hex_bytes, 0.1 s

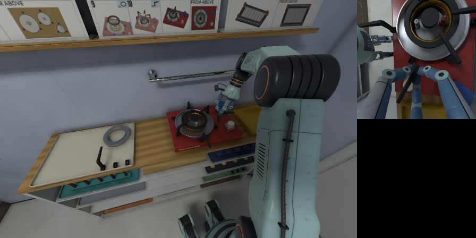R 227 440 497, -30 92 -24, 29 32 90, 4, tips 0 -13 147, 6 5 144, -7 5 144. Base. Head -23 45. Camera 584, 0 71 71, 100 0 0

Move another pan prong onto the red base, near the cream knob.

8007E981C800800800FED800800800800800800800800800800800800800800
